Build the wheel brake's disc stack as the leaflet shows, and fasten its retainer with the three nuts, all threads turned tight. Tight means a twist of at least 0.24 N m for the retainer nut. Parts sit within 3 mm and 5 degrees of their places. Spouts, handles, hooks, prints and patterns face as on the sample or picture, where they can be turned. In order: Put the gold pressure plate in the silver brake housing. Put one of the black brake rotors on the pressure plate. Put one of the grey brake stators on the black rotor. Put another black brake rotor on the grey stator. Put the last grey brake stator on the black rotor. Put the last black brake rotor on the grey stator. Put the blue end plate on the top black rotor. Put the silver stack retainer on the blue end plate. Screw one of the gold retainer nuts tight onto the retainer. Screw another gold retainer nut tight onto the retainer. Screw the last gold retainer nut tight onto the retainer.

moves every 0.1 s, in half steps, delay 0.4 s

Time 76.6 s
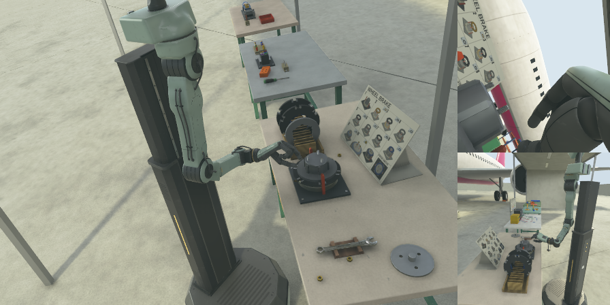C534 R532748584569544442564426520010t520535649i521577650m508552589r487548580e436708537

R525456554492500536500
R524456553493496534500
R524458553495492535500
R522458552496488534500
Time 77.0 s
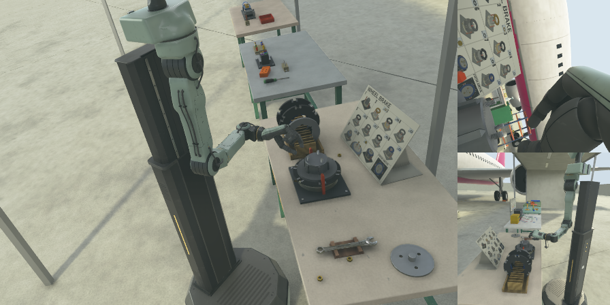C534 R537739596550555433583447518010t520535649i521577650m508552589r487548580e442710550

R519460553497484532500
R518466554497482532500
R515476555496478529500
R510484559499474526500
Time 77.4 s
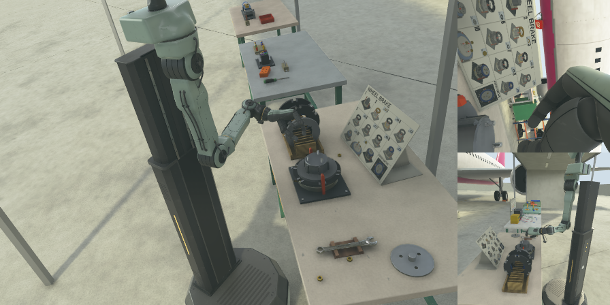C534 R542730608538564433592471525010t520535649i521577650m508552589r487548580e449709561

R505492559501472523500
R503496561502470521500
R503498558501468520500
R503498558502466518500
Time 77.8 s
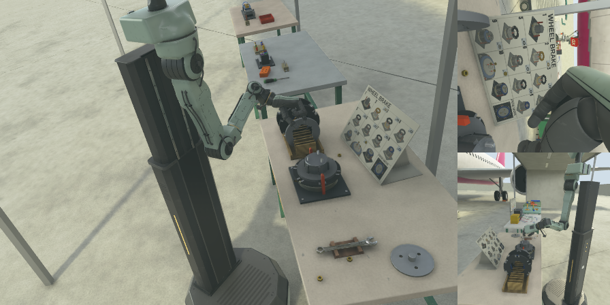C534 R545725620533570437591493541010t520535649i521577650m508552589r487548580e455707571

R501500557502466514500
R502500556505466511500
R502500553505464511500
R500498552504464508500
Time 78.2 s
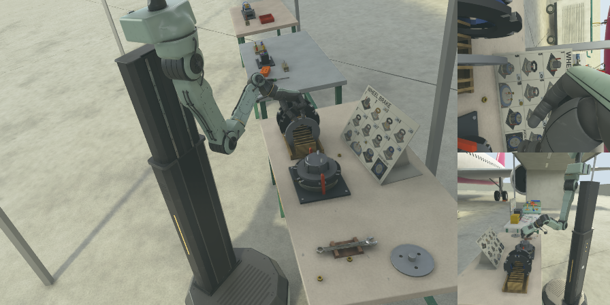C534 R546724634536576446579507562010t520535649i521577650m508552589r487548580e459706576

R501498550504464505500
R500500549505462503500
R501502547507462500500
R501502547508464499500
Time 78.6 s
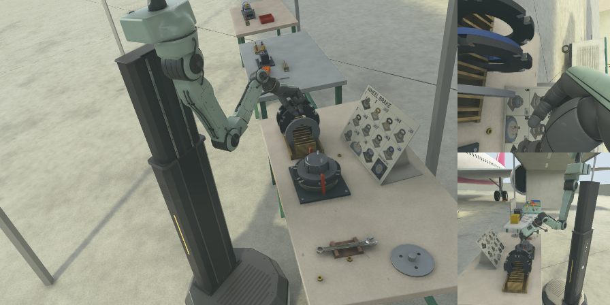C534 R546724647543580458559510580010t520535649i521577650m508552589r487548580e462705579

R500500544507464497500
R500500544508464496500
R502502546509464494500
R502502543509464491500
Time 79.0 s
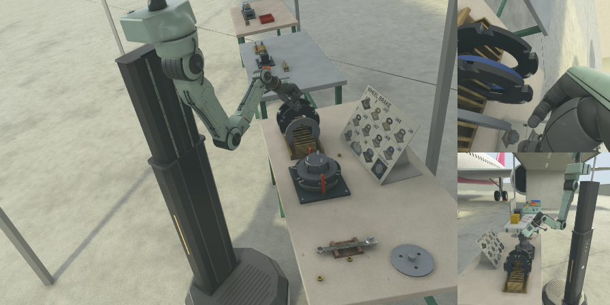C534 R547724659552581475534508594010t520535649i521577650m508552589r487548580e463704579

R501502540509466491500
R501502533507472493500
R501500523506480495500
R501500513505488496500
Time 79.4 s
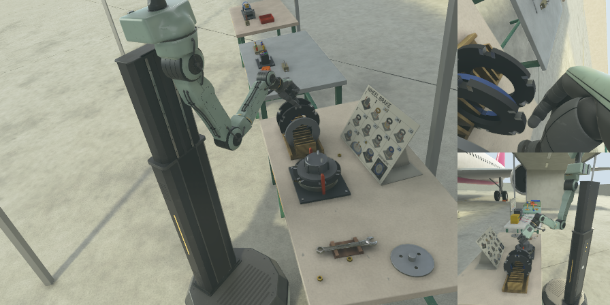C534 R548724670561579495507502600010t520535649i521577650m508552589r487548580e465704579

R501500506
hold
hold
hold
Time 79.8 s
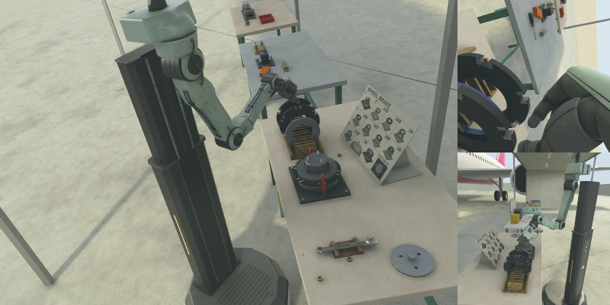C534 R548724676564576508491497600010t520535649i521577650m508552589r487548580e465704578

R498510499
R497518500t500505499i500496499m500500499r500500499
R499530502t499501500i499500500m500501500r500500499
R502536501t500504499i500497499m500500499
R500538500t500509498i501492498m500500497r500501497
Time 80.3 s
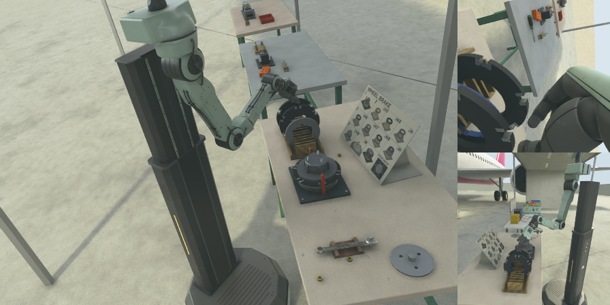C534 R548725676564576508490497600010t520535649i521577650m508552589r487548580e465704578

R498534499t499500500i500501500m500500501r500500501
R498530499t500504499i500497499m500500499r500500499
R500526500t500494502i499505502m500500502r500500502
R500518500t500496501m500500501r500500501
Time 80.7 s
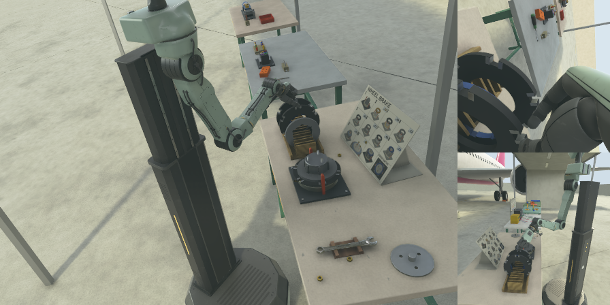C534 R548732676564576508491497600004t520540648i521573649m508552588r487548578e464705577

R500510500
R500506500
hold
hold
